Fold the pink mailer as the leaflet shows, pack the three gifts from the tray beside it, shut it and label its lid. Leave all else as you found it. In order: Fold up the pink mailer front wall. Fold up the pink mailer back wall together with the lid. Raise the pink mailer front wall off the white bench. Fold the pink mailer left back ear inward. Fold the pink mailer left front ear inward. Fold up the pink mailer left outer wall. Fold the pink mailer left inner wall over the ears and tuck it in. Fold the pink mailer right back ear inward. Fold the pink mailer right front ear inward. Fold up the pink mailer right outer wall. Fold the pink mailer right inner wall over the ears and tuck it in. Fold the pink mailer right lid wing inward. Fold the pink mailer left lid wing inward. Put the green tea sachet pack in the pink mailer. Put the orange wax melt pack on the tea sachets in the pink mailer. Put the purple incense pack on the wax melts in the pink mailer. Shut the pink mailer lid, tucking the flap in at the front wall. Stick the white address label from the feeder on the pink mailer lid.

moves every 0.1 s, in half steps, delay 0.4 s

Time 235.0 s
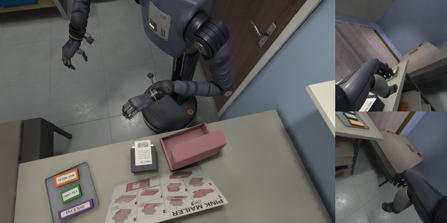C567 R389699408500600500423500437062t515509625i521585625m504586625r487586622l473588609e412651508 L455702335442576470568565535025t515473624i521433625m504433625r488433621l473431609e576697358

B500500432
B500500436
B500500441
B500500445
R501500498 B500500450
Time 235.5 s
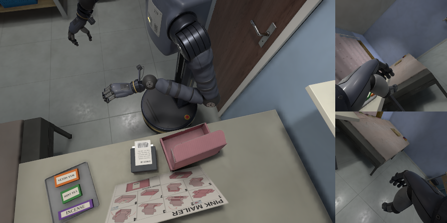C567 R389699445500600500408500461062t515509625i521585625m504586625r487586622l473588609e439651535 L432702356436576488575565515025t515473624i521433625m504433625r488433621l473431609e556697345

B500500454
L501500498 B500500460
B500500465
B500500471
R499498497 B500500477
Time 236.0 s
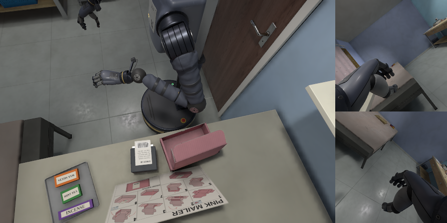C567 R398699474500600500402500483062t515509625i521585625m504586625r487586622l473588609e463651549 L419702378435576502576565497025t515473624i521433625m504433625r488433621l473431609e539697339

B500500483
R499500497 L499500497 B500500489
B500500494
B505500499
B517500500
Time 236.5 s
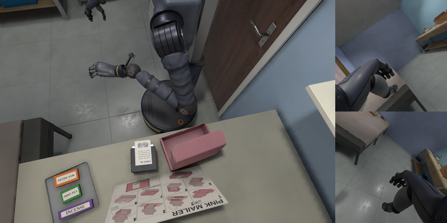C567 R403699485500600500400500492062t515509625i521585625m504586625r487586622l473588609e475652554 L415702388436576508575565490025t515473624i521433625m504433625r488433621l473431609e530697338

B531500501
R490504501501500498500 L491504499 B544500501
B554500501
B559500501
B559500501
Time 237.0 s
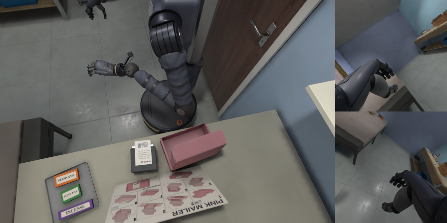C567 R400698487500600500400500494062t515509625i521585625m504586625r487586622l473588609e470652553 L411702389435576510575565489025t515473624i521433625m504433625r488433621l473431609e523696337

R501500498 B555500501
B547500501
B536500501
B522500500
B508500501
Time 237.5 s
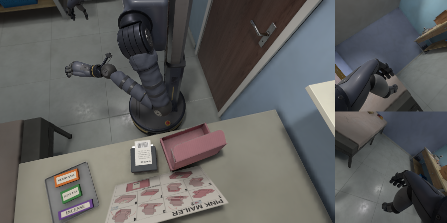C567 R369699484501600500400501494062t515509625i521585625m504586625r487586622l473588609e439652551 L380703386436576509575565489025t515473624i521433625m504433625r488433621l473431609e493696335

B500500504
B499500510
B500500516
R496502500 B500500523
B500500529
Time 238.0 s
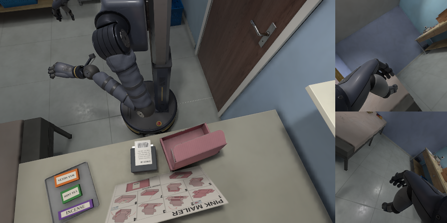C567 R355699483501600500400501493062t515509625i521585625m504586625r487586622l473588609e428652550 L367703385436576509576565489025t515473624i521433625m504433625r488433621l473431609e483696334

R501498498 B500500535
B500500540
B500500546
L499500497 B500500551
B500500556
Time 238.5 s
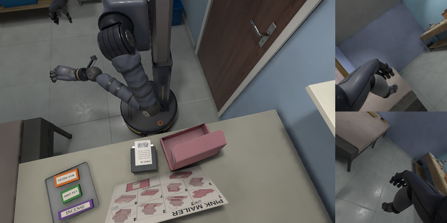C567 R351699472501600500401501484062t515509625i521585625m504586625r487586622l473588609e416652546 L371702375435576503576565496025t515473624i521433625m504433625r488433621l473431609e491696335

R499500497 B500500561
B500500565
B500500569
L500500500500498500500 B500500573
B500500576
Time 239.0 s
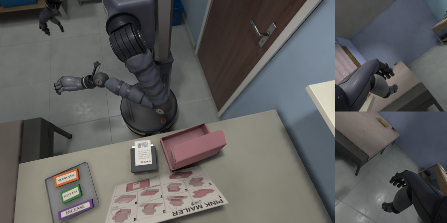C567 R344699450501600500406501467062t515509625i521585625m504586625r487586622l473588609e393652532 L381702358436576492576565510025t515473624i521433625m504433625r488433621l473431609e508696341

B500500578
L503500499 B500500581
B500500583
B500500585
B500500586
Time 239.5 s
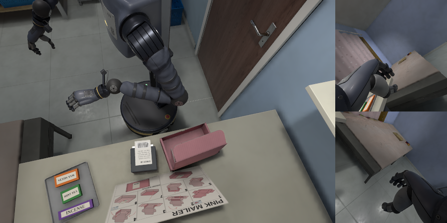C567 R341699414500600501418501443062t515509625i521585625m504586625r487586622l473588609e366653506 L401702336440576474570565530025t515473624i521433625m504433625r488433621l473431609e528697354

B500500586
B500500586
B500500586
B500500585
B500500584
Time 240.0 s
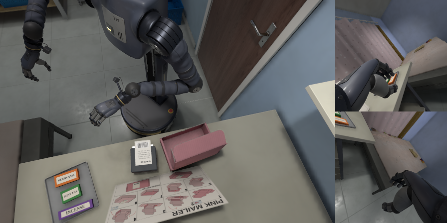C567 R349699374500600501440501420062t515509625i521585625m504586625r487586622l473588609e344653468 L431702318451576457557565550025t515473624i521433625m504433625r488433621l473431609e546696375

B500500582
B500500580
B500500577
B500500574
B500500570
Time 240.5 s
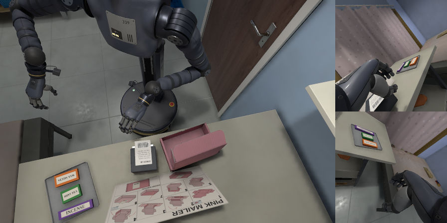C567 R373699335500600501471501404062t515509625i521585625m504586625r487586622l473588609e336653426 L469702311469576443536565567025t515473624i521433625m504433625r488433621l473431609e557696401

B500500566
B500500562
L498500499 B500500557
B500500552
B500500547
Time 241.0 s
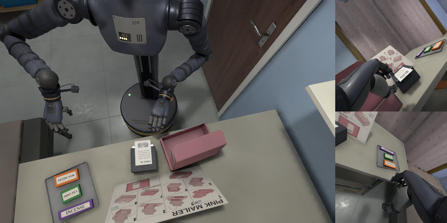C567 R400699311500600501498501400062t515509625i521585625m504586625r487586622l473588609e340653389 L499702314486576437517565574025t515473624i521433625m504433625r488433621l473431609e559696425

R499500502 B500500542
B500500537
B500500531
B500500525
B500500518
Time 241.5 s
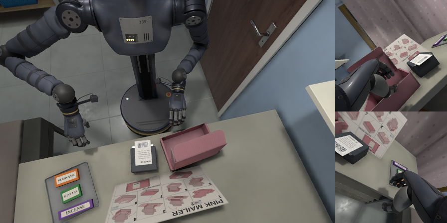C567 R421699300500600501515501401062t515509625i521585625m504586625r487586622l473588609e348653365 L517702320497576435503565576025t515473624i521433625m504433625r488433621l473431609e557697441

R497500501 L497500501500502500500 B500500512
hold
hold
hold
R489500481500498500500 L506498499507500500500 B500500500
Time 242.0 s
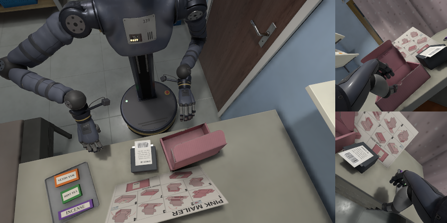C567 R433699296499600501525501403062t515509625i521585625m504586625r487586622l473588609e353652354 L527702325503576435496565576025t515473624i521433625m504433625r488433621l473431609e555696448

R475502458500494500500 L512498496514502500500
R458502428500490500500 L519498493524504499500
R445504408500488500500 L523498494533506500500
R437504398498486499500 L526498493535506501500
R436504397498486499500 L528498494536506499500
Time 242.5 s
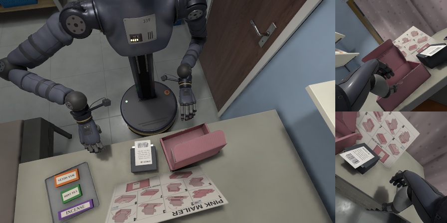C567 R431699293500600500527501404062t515509625i521585625m504586625r487586622l473588609e353651354 L528702326503578438496562578025t515473624i521433625m504433625r488433621l473431609e559696446

R437510398498488499500 L528496494536506499500
R440518402498488499500 L526496493536506499500
R446530413 L529498492533508500500
R453538422499498502500 L532500494526512500500
R457544430 L540500497512522503500
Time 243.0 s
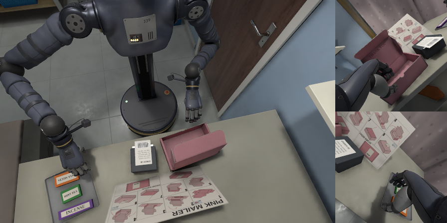C567 R415701265500600501539500408062t515509625i521585625m504586625r487586622l473588609e355650350 L535702325500594467501533594025t515473624i521433625m504433625r488433621l473431609e577691428

R462546437 L547500497500530504500
R469538452 L550500499491534506500
R480526468 L550500499490536505500
R488514485 L550500499491536506500
L552500498491534506500
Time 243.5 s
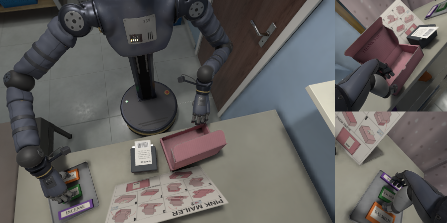C567 R403710245501600501542500409062t515509625i521585625m504586625r487586622l473588609e365657340 L543702324497599484514516598025t515473624i521433625m504433625r488433621l473431609e590681422

L552500498491534506500
R500500500 L552500498491534506500
L553500496491534506500
L553500496490534505500
L550500496490534505500
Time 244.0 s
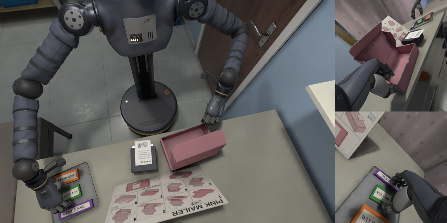C567 R399715240500600500542500409062t515509625i521585625m504586625r487586622l473588609e369659337 L557702323486597479544525586025t515473624i521433625m504433625r488433621l473431609e603662428

L547498497491534503500
L537498498493528503500
L525500497495520504500
L513500499
L504500500500504500500
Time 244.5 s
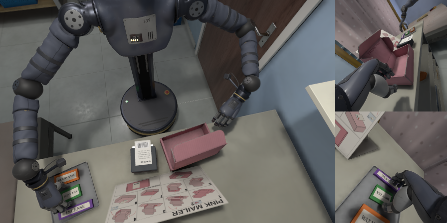C567 R399715239500600500542500409062t515509625i521585625m504586625r487586622l473588609e369659337 L572702322474594477568535564025t515473624i521433625m504433625r488433621l473431609e603663425

hold
hold
R500512500t500499500i500501500r500501500
R498528499
R497542501
